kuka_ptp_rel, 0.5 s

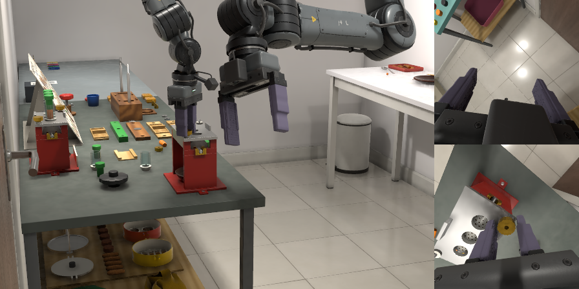R joints 72 20 -127 101 -50 -24 -132, 311 -110 171, 0 0 -100, 87 50 0, 33. L joints 12 26 0 92 2 -92 11, 527 493 327, 18 44 -88, 29 -88 -38, 94. Torso joints 707. Base. Camera 1137 1326 593, -52 -81 -27, -84 54 0

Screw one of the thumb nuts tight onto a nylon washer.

R: PTP_REL {A1 0.06, A2 0.00, A3 -0.06, A4 0.01, A5 0.04, A6 -0.01, A7 -0.32}
R: GRIP(0.5)
